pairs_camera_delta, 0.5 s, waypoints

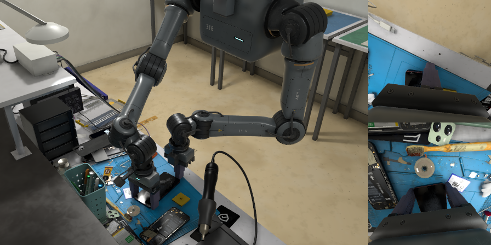R -129 250 1209, -2 82 57, -80 -35 49, 75. L -17 185 1307, 0 82 57, 80 34 -49, 0. Base. Camera 910, 1 -82 -57

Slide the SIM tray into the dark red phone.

R: position x=+2 y=+1 z=+1 rotation rx=+0.0 ry=-0.1 rz=-0.7 grip=-10 | L: position x=+6 y=-16 z=+8 rotation rx=+0.2 ry=+4.4 rz=+3.3 grip=+26 | base forward=+0 left=+0 turn_left=+0.0
